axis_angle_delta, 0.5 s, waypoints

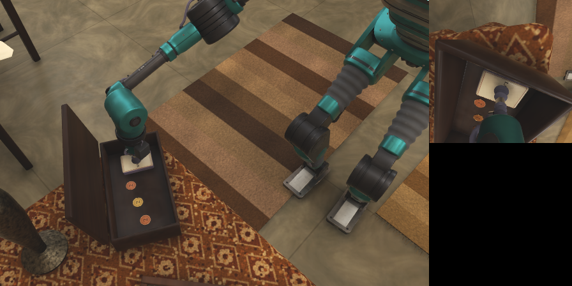R 556 -349 22, 8 -3 -100, -99 -11 -8, 40. Camera 766 141 783, -42 -41 -81, -70 71 0

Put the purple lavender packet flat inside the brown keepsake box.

position: -0.8 0.3 5.6; rotation: 0.96 0.13 -0.26 0.4
